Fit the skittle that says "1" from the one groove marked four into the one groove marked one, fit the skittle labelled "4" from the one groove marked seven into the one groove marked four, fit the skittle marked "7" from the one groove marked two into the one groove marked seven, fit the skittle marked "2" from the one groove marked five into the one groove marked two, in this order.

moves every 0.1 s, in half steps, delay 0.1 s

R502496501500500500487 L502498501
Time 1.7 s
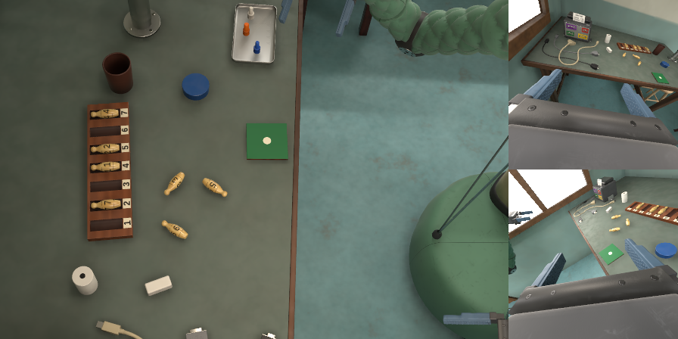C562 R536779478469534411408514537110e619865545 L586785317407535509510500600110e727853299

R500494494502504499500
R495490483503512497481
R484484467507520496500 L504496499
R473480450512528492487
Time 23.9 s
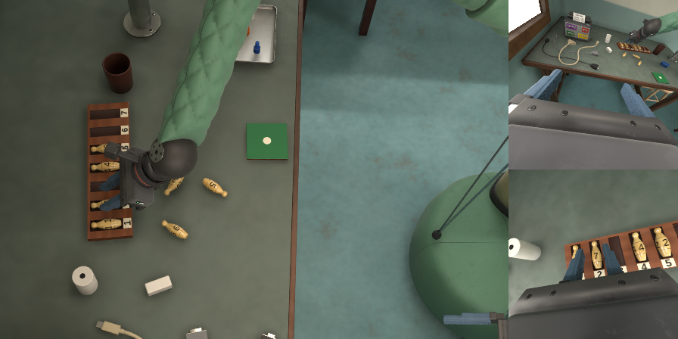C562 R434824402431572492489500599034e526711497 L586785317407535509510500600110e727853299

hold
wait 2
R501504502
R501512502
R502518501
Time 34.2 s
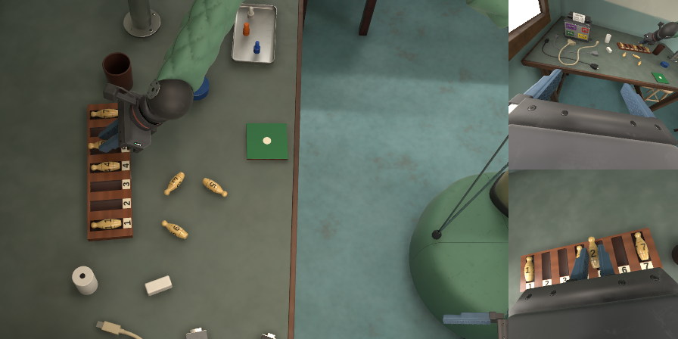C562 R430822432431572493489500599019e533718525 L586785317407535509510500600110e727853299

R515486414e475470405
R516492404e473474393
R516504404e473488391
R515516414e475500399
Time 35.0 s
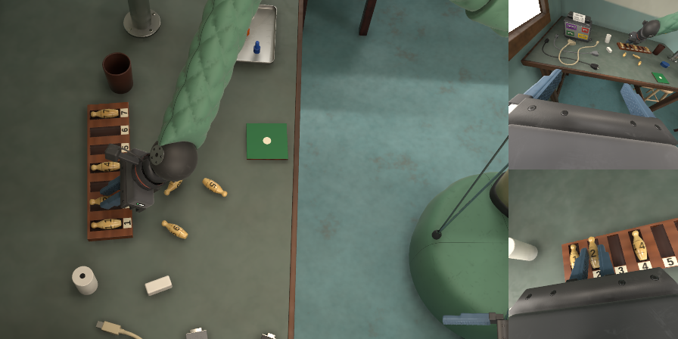C562 R434827402432573493489500599019e525712495 L586785317407535509510500600110e727853299

R502504501
R502498499501500502515
hold
L504498501
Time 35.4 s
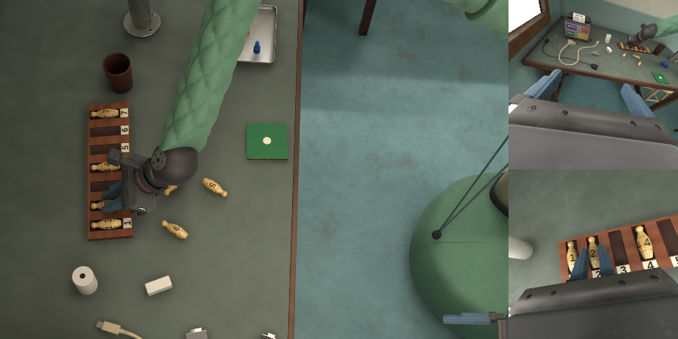C562 R434830402431572493489500599019e524714494 L586785317407535509510500600110e727853299

hold
hold
hold
hold
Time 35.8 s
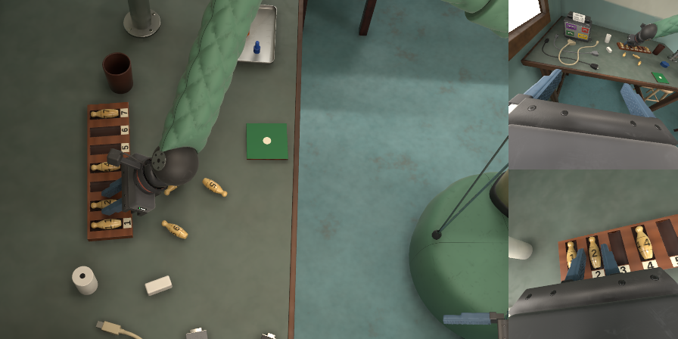C562 R434830402431572493489500599034e524714494 L586785317407535509510500599110e727853299

hold
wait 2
R504480501
R511460501
R528434504
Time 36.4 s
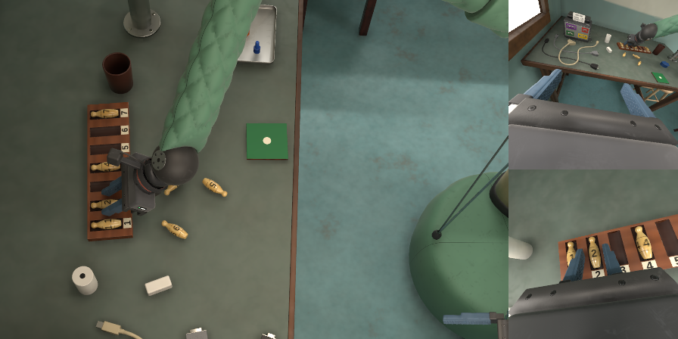C562 R434829402431572493489500599034e525713495 L586785317407535509510500599110e727853299

R548418507e519466528
R563412509e524460533 L502496501
R567420510500500500500e523464531
R556440507
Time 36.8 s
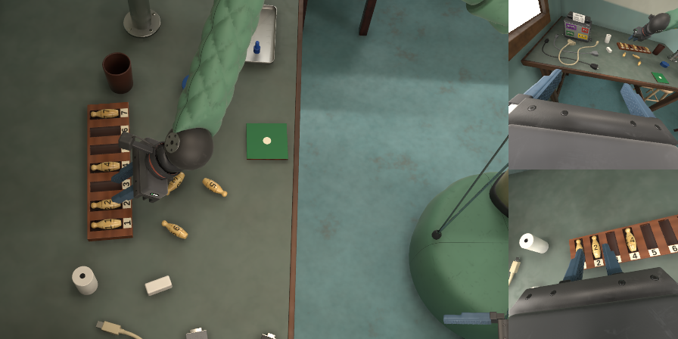C562 R443813403431572492489500599034e530706504 L586785317407535509510500599110e727853299

R539464505
R520484503
R506492500 L502498499
hold
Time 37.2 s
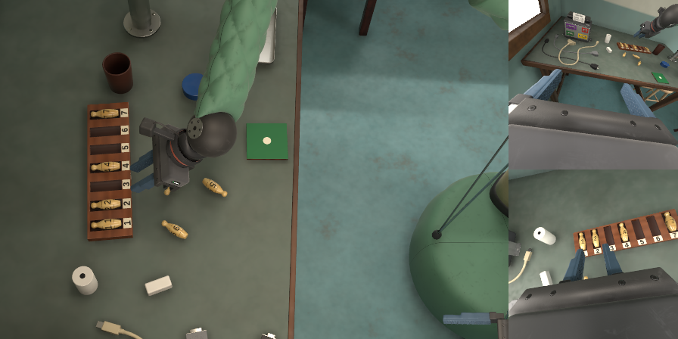C562 R451805404431572492489500599034e533702510 L586785317407535509510500599110e726853299

hold
hold
hold
R502496501
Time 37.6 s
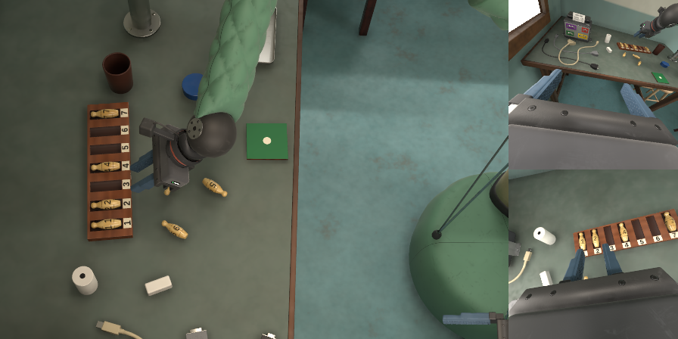C562 R451805404431572492489500599034e533702510 L586785317407535510510500599110e727853299

hold
hold
hold
hold
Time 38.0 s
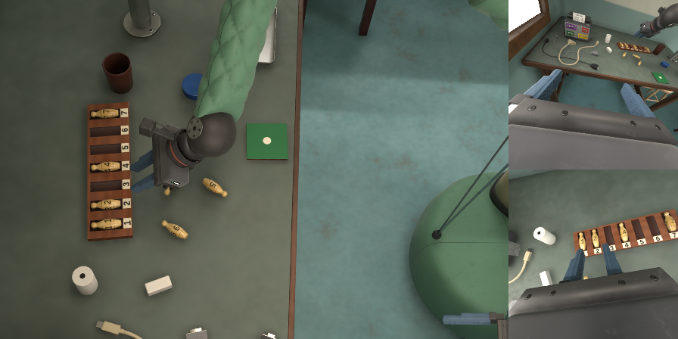C562 R451805404431572492489500599034e533702510 L586785317407535509510500600110e727853299

done
